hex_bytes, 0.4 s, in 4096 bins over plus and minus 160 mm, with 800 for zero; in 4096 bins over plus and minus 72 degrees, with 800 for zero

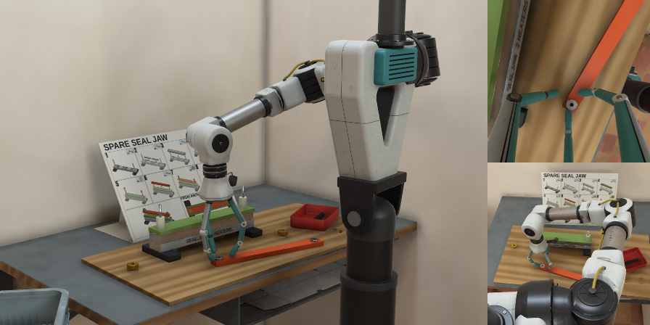R -61 637 1799, 4 100 2, 50 0 -87, 46, tips 0 -29 199, 25 15 199, -26 14 199. Base. Camera 674, 0 22 98, 100 0 0

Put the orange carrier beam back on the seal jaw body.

8008007E6800800800C39800800800800800800800800800800800800
